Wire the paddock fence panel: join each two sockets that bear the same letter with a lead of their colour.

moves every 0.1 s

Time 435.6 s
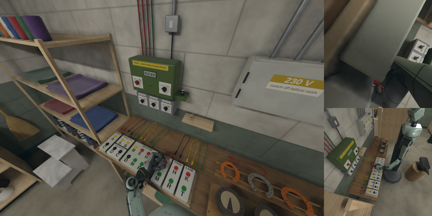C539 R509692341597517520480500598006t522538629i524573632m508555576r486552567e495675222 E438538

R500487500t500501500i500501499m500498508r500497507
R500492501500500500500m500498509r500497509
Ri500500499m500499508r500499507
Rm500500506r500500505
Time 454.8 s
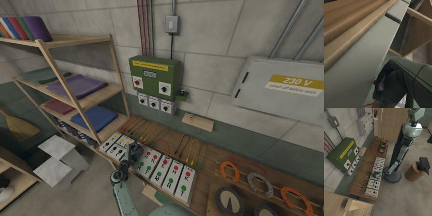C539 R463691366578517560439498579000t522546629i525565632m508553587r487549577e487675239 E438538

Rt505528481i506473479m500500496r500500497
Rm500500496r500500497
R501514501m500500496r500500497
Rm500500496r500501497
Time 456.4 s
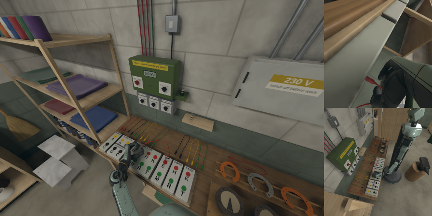C539 R462689365578517560439499579013t522533629i523579631m508552588r487548578e487675237 E438538

R489484492
R488475492500500501500r500500501
R490469495498501503500i500499500
R494470505495501508500
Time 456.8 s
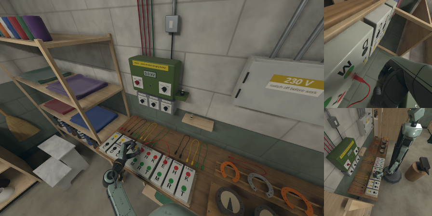C539 R458679362578520560439499580013t522534629i523580631m508552589r487548580e486675238 E438538

R499475515493502515500
R505485524490503520500
R508493530488502524500
R509497532487502526500
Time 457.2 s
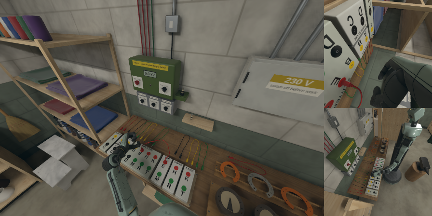C539 R459673371570550552443494582013t522534629i523579631m508552589r487548580e480673249 E438538

R510498533487502527500
R510499534487502527500
R511500534486502528500
R512501535485502529500
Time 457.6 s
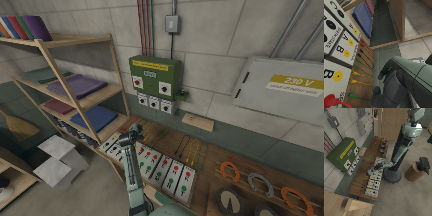C539 R462674385543583535450490586013t522534629i523579631m508552589r487548580e479668269 E438538

R513503536486503529500
R513506536486503529500
R510514529489502524500
R507523520492501517500
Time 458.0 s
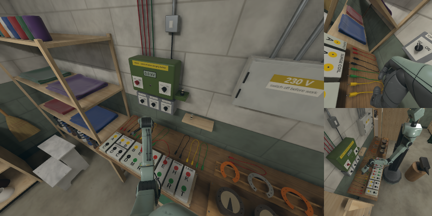C539 R466678399506599515458489590013t522534629i523579631m508552589r487548580e486659287 E438538

R502534509496501510500
R499540501499501504500
R497542496
R497537496
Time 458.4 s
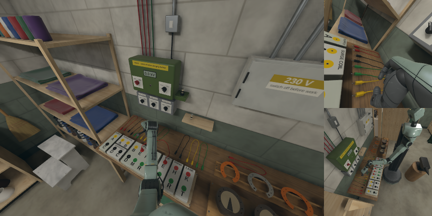C539 R466694402497599510460489591013t522534629i523579631m508552589r487548580e488659287 E438538

R498528497
R499518498
R499509499
hold
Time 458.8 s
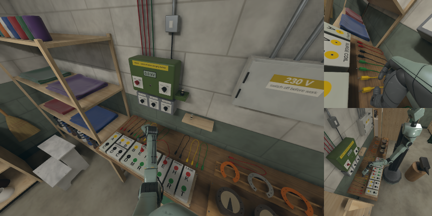C539 R466703401497599511460489591013t522534629i523579631m508552589r487548580e488661284 E438538

hold
R499505497500498500500t500501500i500499500
R497510494500496500500t500501499i500498499
R496515492500495500500t501505498i501494498m500501498r500500498
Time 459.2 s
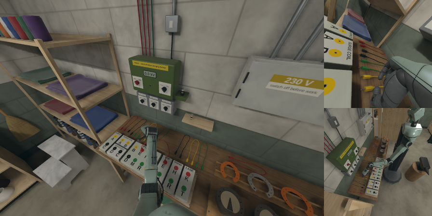C539 R465705400497599511457489590012t522534629i523578630m508552589r487548580e488661283 E438538

R496517492500495500500t500501500i500499500m500501500r500500499
R498515495499497500500i500501501r500500501
R499512498r500500501
R500509500
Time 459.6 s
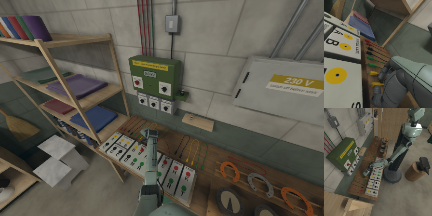C539 R464711397497599510453490587010t522536629i524577630m508553589r487548580e489662282 E438538

R500506500
hold
hold
hold
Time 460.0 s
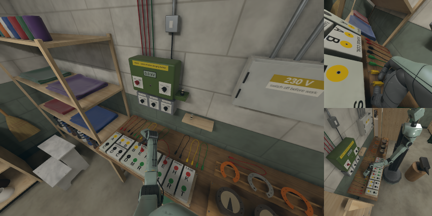C539 R464713397497599510453490587011t522536629i524577631m508553589r487548580e489662282 E438538

hold
Rt500502500i500498500
Rt500505500i500495500
hold
Ri501495500
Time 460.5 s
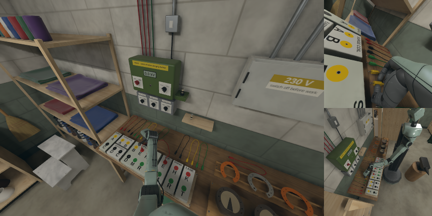C539 R464713397497599510453490587004t522540629i524573631m508553589r487548580e489662282 E438538

Ri501495500
Ri501495500
Rt501502498i501495497
Rt502513492i503486491m500500497r500500497
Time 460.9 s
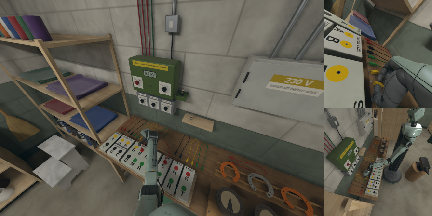C539 R464713397497599510453490587001t523541628i525569630m508553589r487548580e489662282 E438538

Rt503523486i504479485m500500496r500500496
Rt503524486i504478485
Rt503526486i503476484m500500496r500500497
R500498500m500500496r500500497
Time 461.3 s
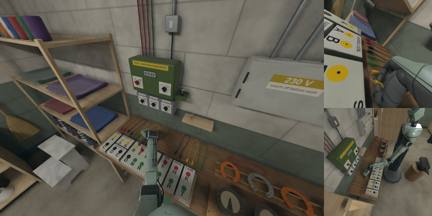C539 R464713397497599510453490587000t522543628i525568631m508553584r487549575e489662282 E438538

R500496500t504525485i505475482m500500496r500500497
R499490501i505474481m500500496r500501497
R498482503500499500500m500500496r500501497
R495471507500497499500
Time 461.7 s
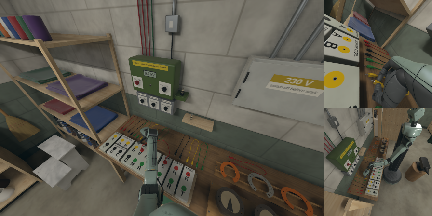C539 R463707398497599510451490587000t522543628i525568631m508553579r487549571e488662283 E438538

R492463511500494497500m500501497r500501497
R489457516500488494500
R487454517500482490500
R486449511503481487500m500500499r500501498
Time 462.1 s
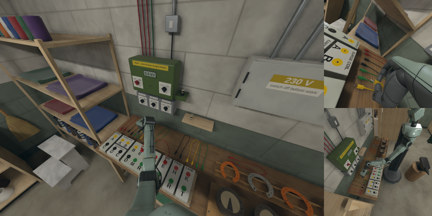C539 R458687405507599511434496575000t522543628i525568631m508554576r487550569e486654294 E438538

R486446503506484486500
R486444494510489487500
R486442487513494487500
R486442482515496487500
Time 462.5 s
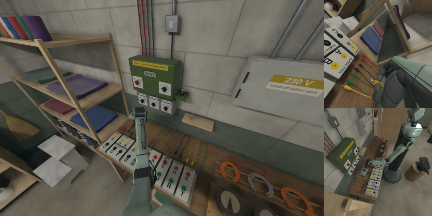C539 R453661402524592530423499563000t522543628i525568631m508554576r487551567e480651298 E438538

R483441481517496486500
R478445478518498484500
R473448474519499484500
R469450471521500483500
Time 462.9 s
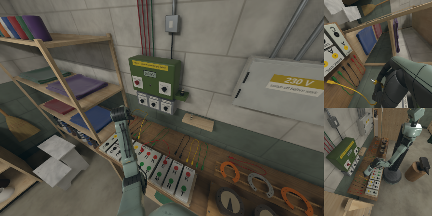C539 R444636393542572556420499560000t522543628i525568631m508554576r487551567e470653292 E438538

R469452471521501483500
R474457477517500486500
R481462484513500490500
R490466492508501494500
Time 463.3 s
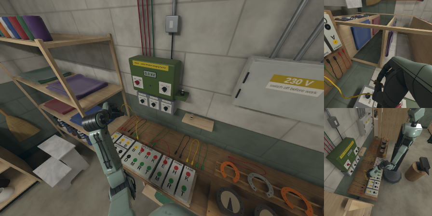C539 R434616385553548570420500560000t522543628i525568631m508554576r487551567e458654285 E438538

R497467497505501496500
R500459497507501494500
R501449494510501492500
R503444490512503490500
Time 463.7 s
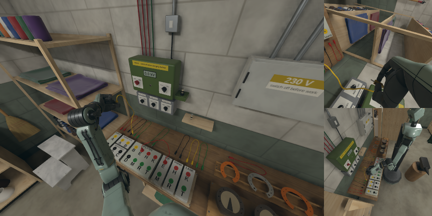C539 R434595383558533574421500562000t522543628i525568631m508554576r487551567e451648289 E438538

R504444486512505490500
R506457482509507492500
R508472478506509495500
R510487473503511497500
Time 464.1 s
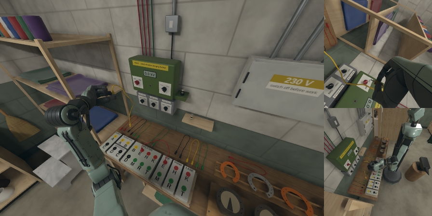C539 R438578374569518570429500571000t522543628i525568631m508554576r487551567e442642289 E438538

R512496469501512499500
R513500467501514500500
R514501465500515500500t505524485i506474479r500501500
R514501464500515499500
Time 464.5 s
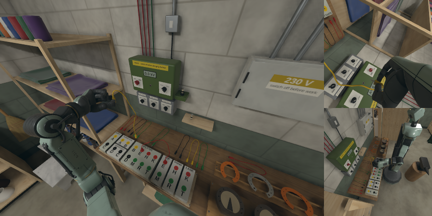C539 R445577358582517555445500583000t523543628i525568631m508554576r487552567e437643283 E438538

R515501463500515500500
R515501464499515500500
R514501467499514500500
R512501471500513500500
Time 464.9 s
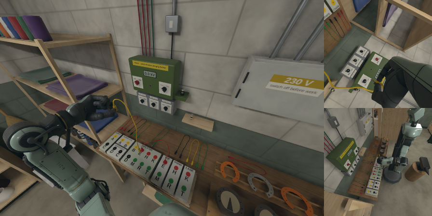C539 R452578342591517537463500593000t523543628i525568631m508554576r487552567e433644277 E438538

R510501474500512500500
R508501479500510500500i506475481
R507500483500508500500
R506500487500506500500
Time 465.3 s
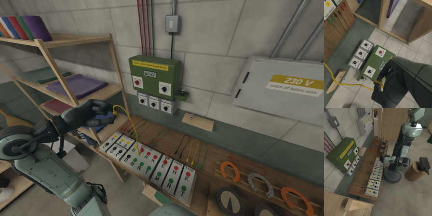C539 R456578332595517524476499597000t524543628i525567631m508554576r487552567e431644274 E438538

R504500491500504500500
R502501496
hold
hold
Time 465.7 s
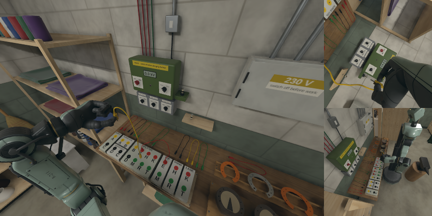C539 R456578330596517522478499598000t524543629i525567631m508554576r487552567e431645273 E438538

hold
hold
hold
hold
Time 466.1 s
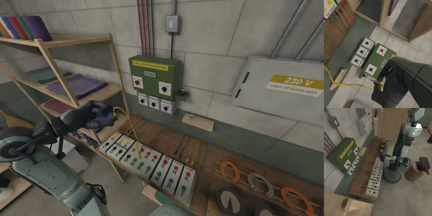C539 R456578330596517522478499598000t524543629i525567631m508554576r487552567e431645273 E438538

hold
hold
hold
hold
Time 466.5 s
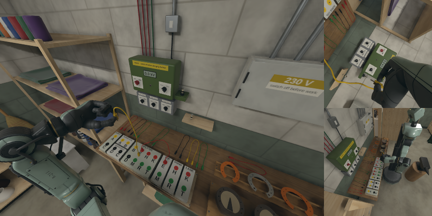C539 R456578330596517522478499598000t524543629i525567631m508554576r487552567e431645273 E438538

hold
hold
hold
hold
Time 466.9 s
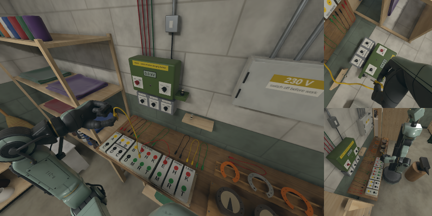C539 R456578330596517522478499598000t524542629i525567631m508554576r487552567e431645273 E438538

hold
hold
hold
hold
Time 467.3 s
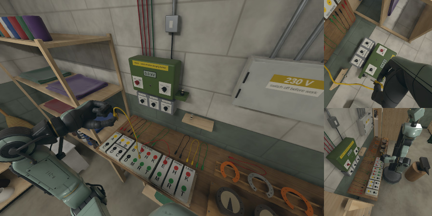C539 R456578330596517522478499598000t524542629i525567631m508554576r487552567e431645273 E438538

hold
hold
hold
hold
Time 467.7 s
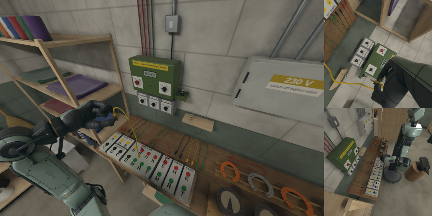C539 R456578330596517522478499598000t524542629i525567631m508554576r487552567e431645273 E438538

hold
hold
hold
hold
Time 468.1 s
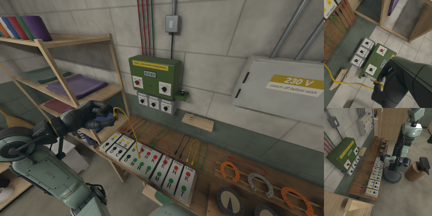C539 R456578330596517522478499598000t524542629i525567631m508554576r487552567e431645273 E438538

hold
hold
hold
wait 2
R500505499
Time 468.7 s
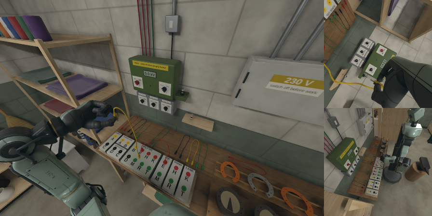C539 R456578330596517522478499598000t524542629i525567631m508554576r487552567e431645273 E438538

R500511499
R499521499
R497531500t503525483
R497538500
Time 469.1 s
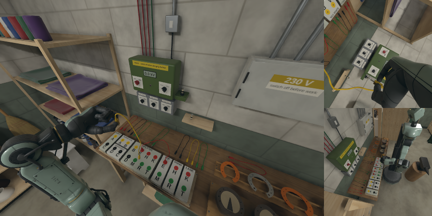C539 R456587330596517522478499598000t524542629i525567631m508554576r487552567e436651269 E438538

R498542501
R501542507
R505540514
R509537523
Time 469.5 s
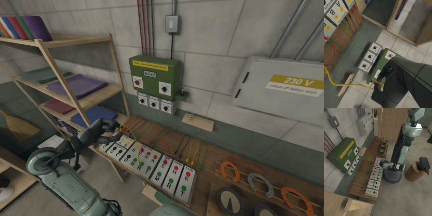C539 R456606334596517522478499598000t524542629i525567631m508554576r487552567e449661262 E438538

R512535531
R514534535
R515533536
R512534536500497500500
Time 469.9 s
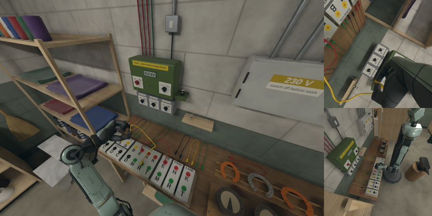C539 R462621348596517521479500598000t524542629i525567631m508554576r487552567e459665263 E438538

R507536536500494500500
R501539535500490500500
R496542534501486500500
R492544531501484499500
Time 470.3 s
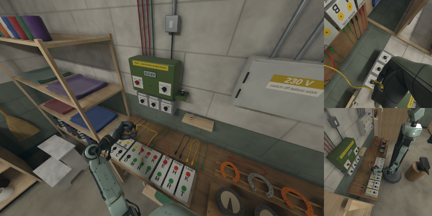C539 R463639364593516533467499594000t524542629i525567631m508554576r487552567e468669260 E438538

R489544527501484499500
R485544519501485500500
R482544509501486500500
R481539501501488499500
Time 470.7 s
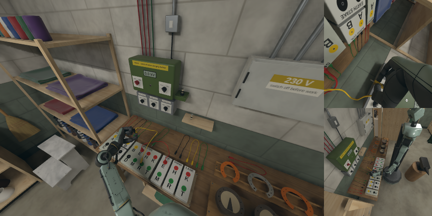C539 R457659374584515552448499585000t524542629i525567631m508554576r487552567e475672253 E438538

R482533496501491499500
R487524495500494500500
R492514496500496500500
R496507498
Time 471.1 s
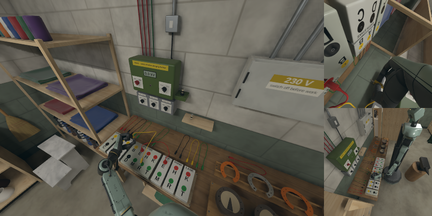C539 R451670372579514560440499580000t524542629i525567631m508554576r487552567e478673249 E438538

R499502500
hold
hold
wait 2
Rt502525483
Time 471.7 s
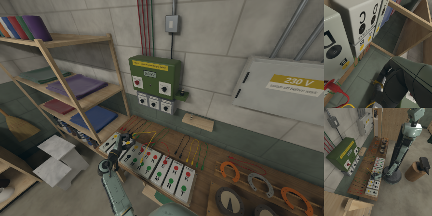C539 R450671372579514560439499579000t524542629i525567631m508554576r487552567e478673248 E438538

hold
hold
hold
hold
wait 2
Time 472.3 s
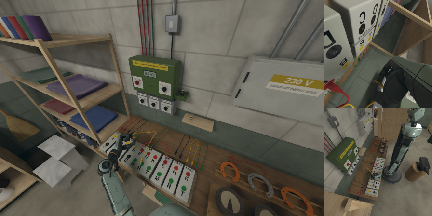C539 R450671372579514560439499579000t523543629i525567631m508554576r487552567e478673248 E438538

R500507500499499500500
R500515500498499501500
R500526500497500501500
R500535501496500501500
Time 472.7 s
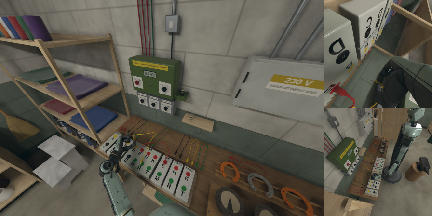C539 R450678372578516560439501579000t523543629i525567631m508554576r487552567e478673248 E438538

R500537501496500501500
R500533500496500501500
R500524500
R500516500
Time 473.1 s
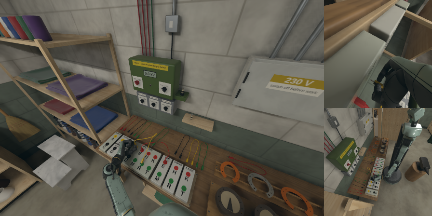C539 R450692373578520559439504579000t523543629i525567631m508554576r487552567e478673248 E438538

R500509500499500501500
R500504500
R500502500
hold
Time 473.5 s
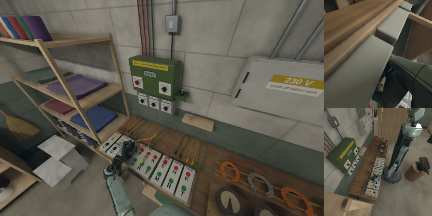C539 R450695373578521559439504579000t523543629i525567631m508554576r487552567e478673248 E438538

hold
R500502500
R500504500
R500505500
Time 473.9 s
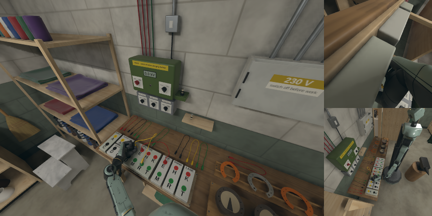C539 R450696373578521559439504579000t523543629i525567631m508554576r487552567e478673248 E438538

R500504500
hold
hold
hold
R500501500t501514493i503486492
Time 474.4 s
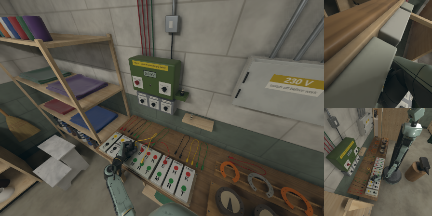C539 R450696373578521559439504579000t523543629i525567631m508554576r487552567e478673249 E438538

R500500500t501500500i500499500
Rt500499500i500501500
hold
Rt500499500i500501500
R500499500t500499500i500501500
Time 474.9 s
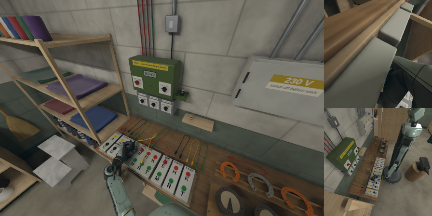C539 R450696373578521559439504579001t523541629i524569631m508554576r487552567e478673248 E438538

R500494500503500500500t500496500i499504500
R500488499505500500500
R500485499504500500500t500498500m500499502r500499502
R500485499t500501500m500499507r500498506
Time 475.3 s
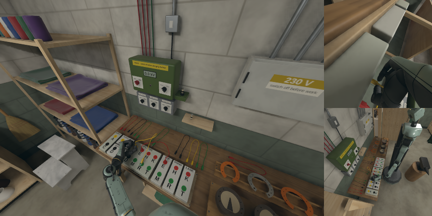C539 R450691372578518560439500579006t523538629i524573631m508553577r487551568e479673248 E438538

R500490500m500498509
R500497500m500499509r500499506
Rm499500507r500499506
Rt499501500m500500503r500499506
